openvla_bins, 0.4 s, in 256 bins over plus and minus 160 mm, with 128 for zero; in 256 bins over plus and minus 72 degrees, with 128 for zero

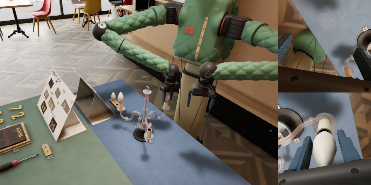R 183 41 1397, -8 83 55, 88 -20 43, 44. L 326 70 1150, -5 83 55, -99 -10 6, 110. Base. Camera 1028, 5 -83 -55

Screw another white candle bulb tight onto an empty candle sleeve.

128 128 128 129 118 121 103 128 128 128 128 128 128 255 128 128 128
